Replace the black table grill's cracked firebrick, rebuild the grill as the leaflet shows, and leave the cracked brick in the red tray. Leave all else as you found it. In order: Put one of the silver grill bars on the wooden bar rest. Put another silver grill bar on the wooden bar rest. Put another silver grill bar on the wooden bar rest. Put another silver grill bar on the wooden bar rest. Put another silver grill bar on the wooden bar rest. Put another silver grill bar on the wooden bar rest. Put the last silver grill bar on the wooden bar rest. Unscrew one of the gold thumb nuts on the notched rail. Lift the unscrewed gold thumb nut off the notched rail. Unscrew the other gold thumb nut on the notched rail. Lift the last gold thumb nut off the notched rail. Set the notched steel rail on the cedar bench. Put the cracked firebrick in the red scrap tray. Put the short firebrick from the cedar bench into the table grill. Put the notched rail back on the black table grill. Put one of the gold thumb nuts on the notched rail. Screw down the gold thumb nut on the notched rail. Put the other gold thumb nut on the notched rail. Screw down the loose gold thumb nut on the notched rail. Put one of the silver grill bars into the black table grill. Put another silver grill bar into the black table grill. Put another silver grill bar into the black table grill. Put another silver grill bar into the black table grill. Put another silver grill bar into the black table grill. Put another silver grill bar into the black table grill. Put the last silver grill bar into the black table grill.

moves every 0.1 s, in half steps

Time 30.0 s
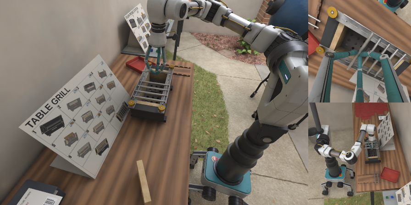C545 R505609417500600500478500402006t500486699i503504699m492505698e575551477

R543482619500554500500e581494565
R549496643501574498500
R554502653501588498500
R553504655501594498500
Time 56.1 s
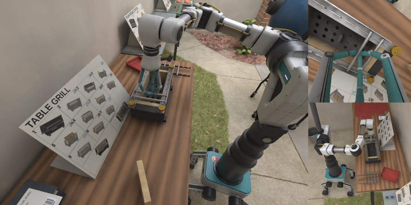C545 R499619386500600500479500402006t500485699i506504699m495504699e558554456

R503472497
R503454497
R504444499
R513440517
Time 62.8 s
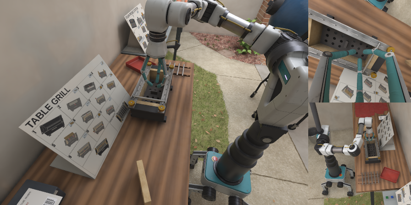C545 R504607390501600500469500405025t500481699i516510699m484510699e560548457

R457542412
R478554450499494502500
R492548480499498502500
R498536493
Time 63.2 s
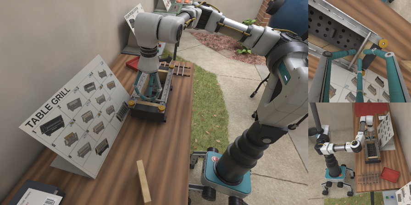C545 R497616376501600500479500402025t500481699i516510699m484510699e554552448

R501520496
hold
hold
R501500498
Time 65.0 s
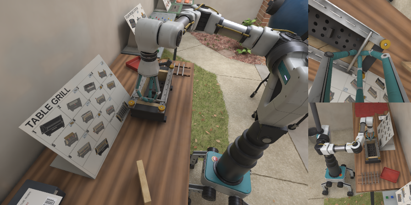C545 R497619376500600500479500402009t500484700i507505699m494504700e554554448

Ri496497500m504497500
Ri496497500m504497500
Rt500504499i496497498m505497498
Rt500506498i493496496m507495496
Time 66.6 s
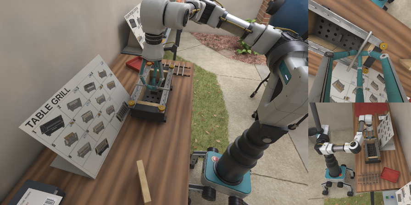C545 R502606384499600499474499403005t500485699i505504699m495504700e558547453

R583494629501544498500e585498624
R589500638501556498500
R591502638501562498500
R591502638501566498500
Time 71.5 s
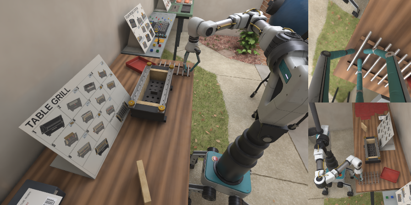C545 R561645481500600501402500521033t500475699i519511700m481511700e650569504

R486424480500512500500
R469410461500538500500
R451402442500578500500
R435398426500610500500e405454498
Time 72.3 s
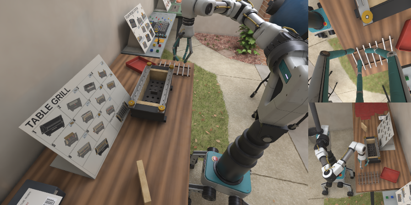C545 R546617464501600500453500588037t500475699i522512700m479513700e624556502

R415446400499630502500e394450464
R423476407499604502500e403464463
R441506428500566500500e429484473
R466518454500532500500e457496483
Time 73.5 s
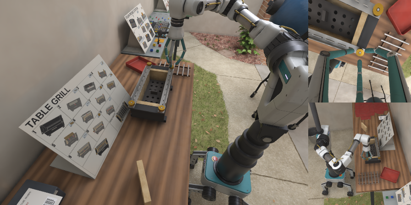C545 R528613444500600499539500592037t500475699i522512700m479513700e604549495

R501530498500526500500
R501520498
hold
hold
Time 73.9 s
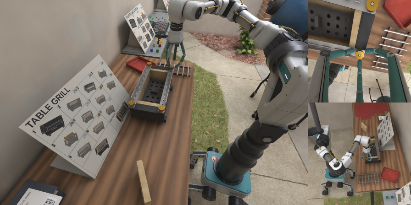C545 R528617444500600499549501587037t500475699i522512700m479513700e604551495

hold
Rt500502500i497499500m503498500
R501498496500496500500t500505500i495497500m505497500
R501498496500492500500m505497500
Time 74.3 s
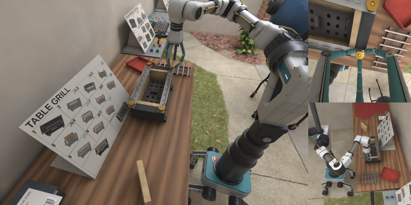C545 R528617444500600499549501587032t500477699i519511700m481511700e604551495

R501498496500488500500t500505500i496497500m505497500
R501498496500482500500t500504500i495497500m505497500
R501498496502468501500t500505500i499500499m501499499
R501498496502434501500t500501500i498499499m503499499e504502501
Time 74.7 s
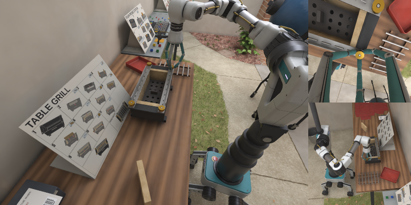C545 R528617444500600499539501592024t500482700i516510700m484509700e604551496

R501498496500398500500t500510497i486491495m516492494
R503496499500374500500t500519492i474484489m529485488
R501496498500364500500t500520492i475483489
R501496498500362500500t500517494m527489489e499512502
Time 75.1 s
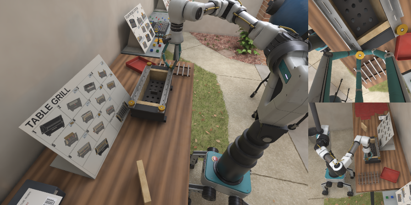C545 R528617444500600500465500594020t500484698i514510699m485505699e604553496

R501496498500360500500t500518494i475482489m529490488
R501496498500360500500t500521492i472480487m533489486
R499496497500360500500t500524490i469478484m536487483
R499496497500360500500t500525490i468477483m538486482e499512502
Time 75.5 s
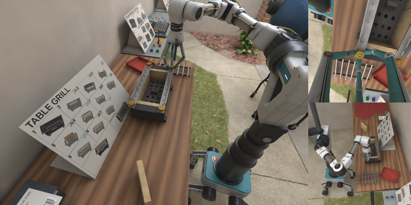C545 R528617444500600500412500548020t500484698i514510699m485506699e603555496

R499496497500360500500m538487482
R499496496500360500500i468476483
R499496496500360500500
R499496496500360500500e501512503
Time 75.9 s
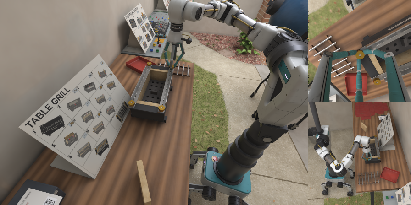C545 R528617445500600500405500469019t500484698i515509699m486506699e603557496

R500496494500360500500m538488483
R502496494500360500500
R502496494500360500500e503512503
R502496494500360500500
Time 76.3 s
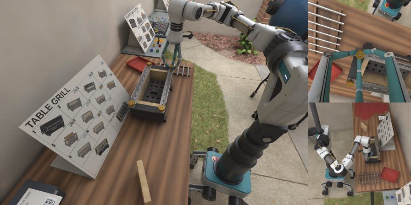C545 R528617445500600500458500409019t500484698i515509699m486507699e602559496

R502496494500360500500
R502496494500360500500e501514503
R504496495500360500500
R504496495502360501500m538489483
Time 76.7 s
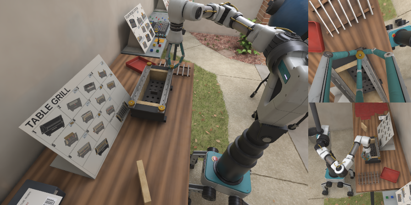C545 R528617444500600499547499412019t500484698i515509699m486507699e602561496

R504496495502360501500e500508500
R504496495502360501500
R505496498500360500500
R504496499500360500500
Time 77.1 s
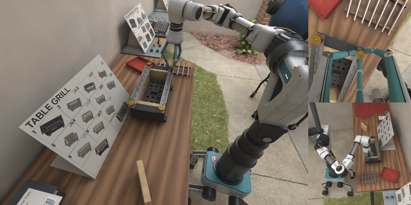C545 R528617444500600499597500474019t500485698i517508699m487508699e601563496

R504496499500360500500e505512504
R504496499500360500500i465479482m536487483
R504496501500366500500
R502496501500404500500
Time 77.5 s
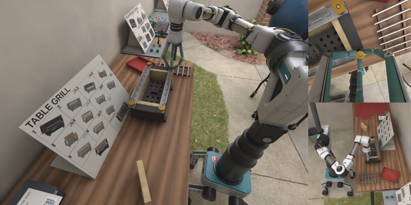C545 R528617444500600499586500551019t500485698i516508699m487508699e601565496

hold
hold
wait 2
Rt500524491i465480483
R502496501502500501500t500512496i481489493m519493493
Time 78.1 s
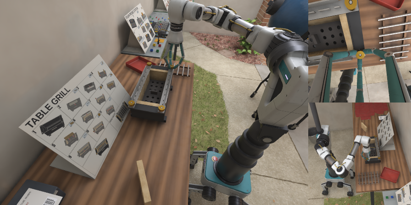C545 R528617444500600499578500562019t500485698i516508699m487508699e601565496

R502496501502498501500t500500499i500499500m500500501
R502494501t500499500i501500500m499501500
R500492500500498500500t500499500i501501500
R500488500500502500500t500499500i502501500m500502499
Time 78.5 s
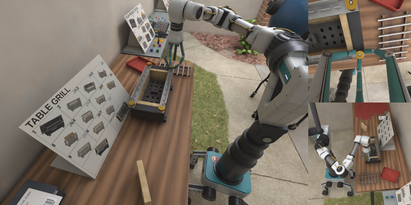C545 R528617444500600500577500563025t500481699i518509700m484509700e601565496

R501482498500508500500t500499500i502501500m499502500
R501478496500536500500t500495500i504502500m494504499e506484502
R501478496500578500500t500493501i503502500e506482502
R501482496500612500500t500496501m496502500e508484503
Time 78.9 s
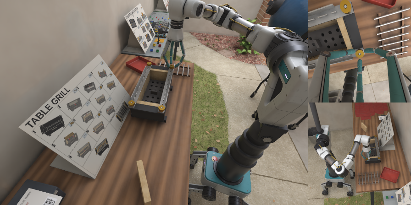C545 R528614444500600500584500554033t500477699i521511700m481512699e601563496

R501490496500632500500e508488503
R501494498500638500500t500501500i500501500e508490503
R501496496500640500500m500499500
R501498496501642498500
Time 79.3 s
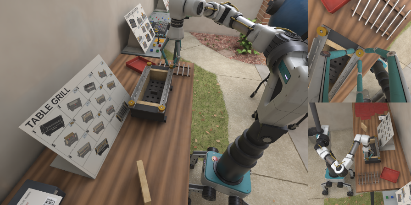C545 R528613444500600499596500472037t500475700i522512700m478513699e601561496

R501498496501642498500e504484499
R501498496500642500500
R501496498502640501500m501500500
R503498499500640500500
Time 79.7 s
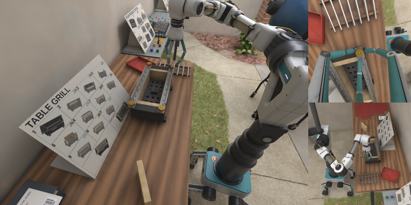C545 R528613444500600500544500410037t500475699i522513700m478512699e602558496

R501498498500642500500e504488499
R501498496500642500500
R501496496500642500500
R501496496500640500500e504488499
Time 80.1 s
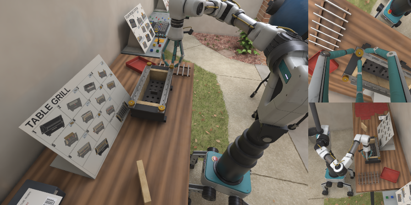C545 R528613444500600500473500404037t500475699i522513700m479513699e602556496

R501498498500640500500
R501498498500642500500
R503498497500642500500e506488500
R503498497500642500500
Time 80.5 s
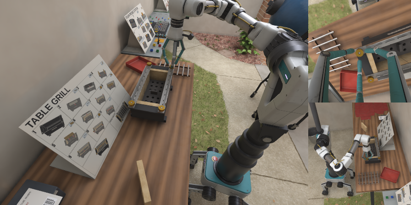C545 R528613444500600500407500464037t500475699i522513700m479513699e603554496

R503498497500640500500
R501496498500640500500e509484499
R501496498500640500500
R501496498500642500500
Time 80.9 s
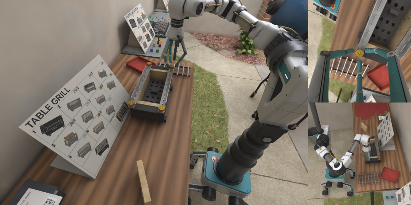C545 R528613444500600500410500544037t500475699i522513700m479513699e604551495

R501498496500642500500
R501498498500642500500e508488501
R501498496500640500500
R501500496500640500500
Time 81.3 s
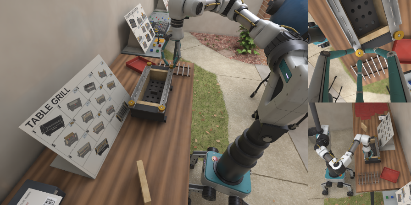C545 R528613444500600500472501596037t500475699i522513700m479513699e604549495

R501508496500642500500e508490501
R501516498500622500500e508492501
R501520496502584501500
R503516497502546501500
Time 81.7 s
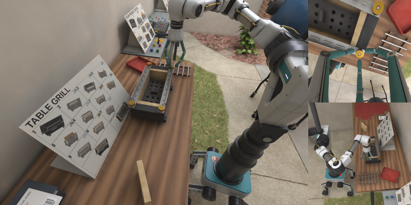C545 R528615444500600499542500591037t500475699i522513700m479513699e605547495

R501510496
hold
R501500498500502500500
hold
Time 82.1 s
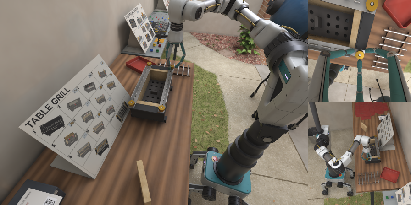C545 R528617444500600500549500587037t500475699i522513700m479513699e605547495

hold
R503498497500498500500t500505500i495497500m504497500
R501498496500496500500
R501498496500492500500t500505500i495497500m504498500
R501496498500488500500t500505500i495497500m504498500
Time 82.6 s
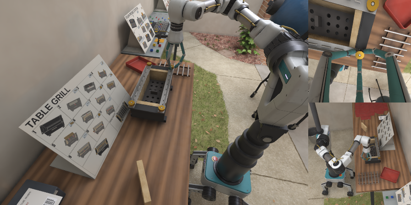C545 R528617444500600500548500588027t500480699i517510700m483510699e605548495

R501496498500480500500t500505500i499499500m504498500
R501498496500468500500t500501500m501500500
R501498496500430500500t500510496i486491494m512493495
R501498496500392500500t500519492i474484488m524487489
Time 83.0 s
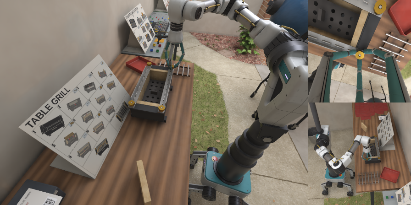C545 R528617444500600500530500596023t500483699i516510700m484509699e604549495

R503496499500364500500t500519493i474484489m524487490e502516505
R503496499500354500500m524487490
R503496499499352502500t500519493i474485489m526486489
R503496499499350502500t500522492i471484487m530485487e502516505
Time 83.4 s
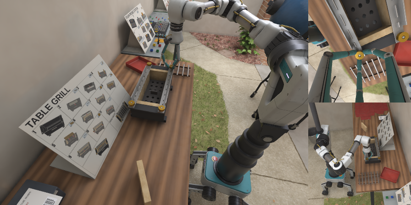C545 R528617444500600500451500587020t500484698i514508699m484508699e604551495

R503496499500350500500t500524491i468481485m533483485
R503496499500350500500t500526490i467481484m534482484
R501496498500350500500e499512502
R501496498500348500500
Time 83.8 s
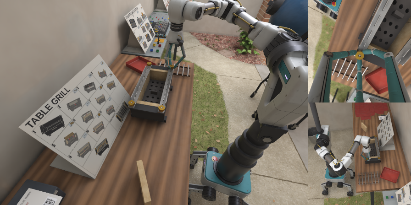C545 R528617444500600499402500518020t500485698i514508699m485508699e604554496

R501494498500348500500
R501496498500348500500e497514501
R501496498500350500500
R499496497499350502500
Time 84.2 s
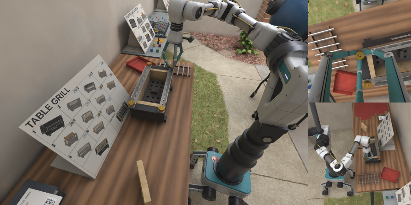C545 R528617444500600500424500435020t500485698i514508699m485508699e603556496

R499496497499350502500e501514503
R499496497500350500500
R499496496500348500500
R499496496500348500500t500525490i466482483m534482483e499514502
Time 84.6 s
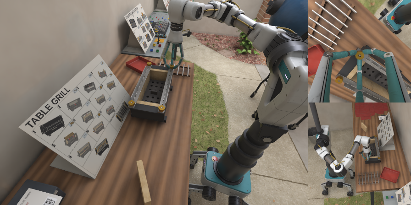C545 R528617445500600499502499400020t500485698i514508699m485508699e603558496

R499496496500348500500
R500496494499350502500e503512503
R500496494499350502500
R502494494499350502500
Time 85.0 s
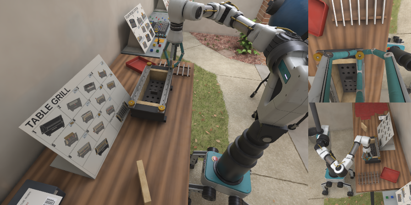C545 R528617445500600499578499438020t500485698i514508699m485508699e602560496

R502496494502348501500e503510503
R502496494502348501500
R502496494500348500500
R504496495500358500500
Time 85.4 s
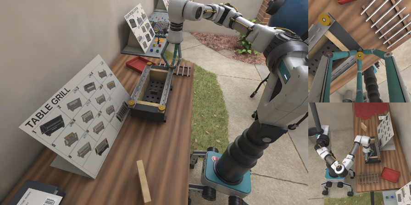C545 R528617445500600500598500521020t500485698i514508699m485508699e601562496

R504496495500398500500e502506501
hold
R503496497500480500500
hold
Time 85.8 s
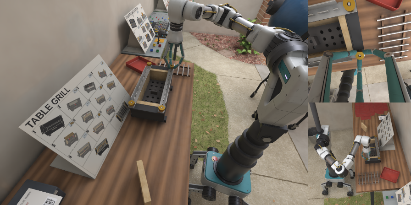C545 R528617444500600500579500561020t500485698i514508699m485509699e601563496

hold
hold
R503496497500498500500t500513496i482491493m519491493
Rt500499500i500500501m500500501
R503492497500498500500i501500500m499500500
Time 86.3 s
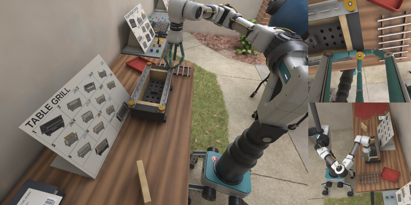C545 R528617444500600500578500563022t500484698i515509700m484509699e601563496

R503490497t500499500i501500500m499501500
R503484497500504500500t500499499i501501499m499501499
R503478497500518500500t500498499i501501499m498502499
R501478496500556500500t500495500i505503499m496502500
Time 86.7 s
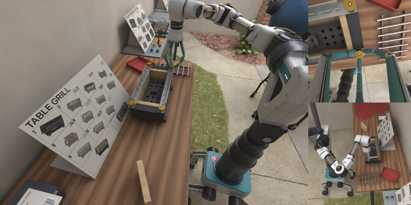C545 R528615444500600499579500562026t500481698i517510699m483510699e601562496

R501480498500596500500t500495501
R501488498500624500500i503502501m498502501e504484499
R501492498500636500500
R501496496500640500500
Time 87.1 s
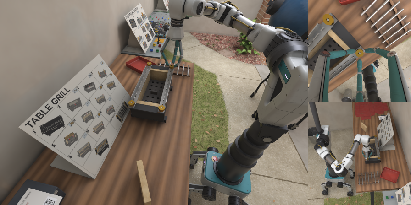C545 R528613444500600499600500502036t500476699i522513700m479512700e602559496

R501498496501642498500t500499501
R501498496501642498500e503486499
R501496498501642498500
R501496498502640501500
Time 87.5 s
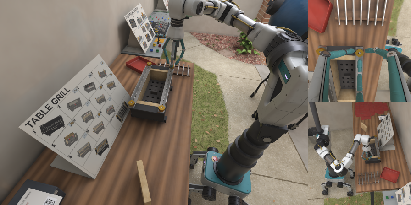C545 R528613444500600499569499427037t500475700i522513700m479513700e602557496

R501498498502640501500
R501498496500640500500e506488500
R501498496500642500500
R501498496500642500500
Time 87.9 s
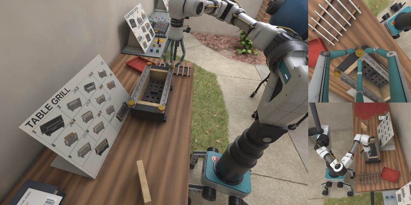C545 R528613444500600500494500400037t500475700i522513700m479513700e603555496

R503498497500642500500e506488500
R501498498500640500500
R501496498500640500500
R501496498500642500500e509484499
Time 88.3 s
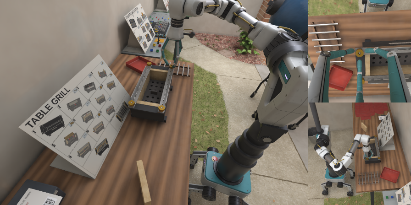C545 R528613444500600500422500437037t500475700i522513700m479513700e603553495

R501496496500642500500
R501498496500642500500
R501498496500640500500e508488501
R501498498500640500500
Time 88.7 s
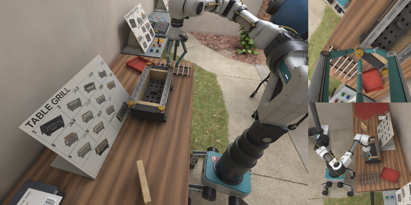C545 R528613444500600500400500505037t500475700i522513700m479513700e604550495

R501498498500640500500
R503498497500642500500e507484498
R503498497500642500500
R501496496500642500500
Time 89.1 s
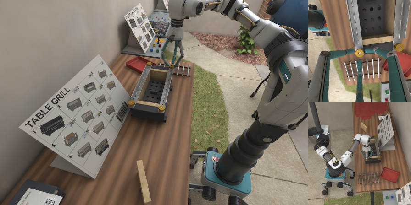C545 R528613444500600500444500583037t500475700i522513700m479513700e604547495

R501496496500640500500
R501504498500640500500e507484498
R501512498500634500500
R501518496500604500500
